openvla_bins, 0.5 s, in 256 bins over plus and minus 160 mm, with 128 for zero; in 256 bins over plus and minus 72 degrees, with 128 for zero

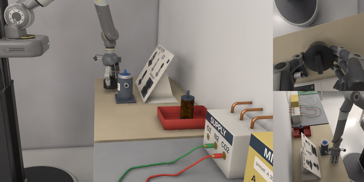R -157 -59 1663, -1 95 30, 17 -30 94, 81, tips 0 -52 176, 30 44 178, 0 52 178, -30 43 178. Base. Camera 508, 2 -95 -30

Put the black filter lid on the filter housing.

149 67 76 128 80 113 110 128 128 128 128 128 128 128 128 128 128 128 128 128 128 128
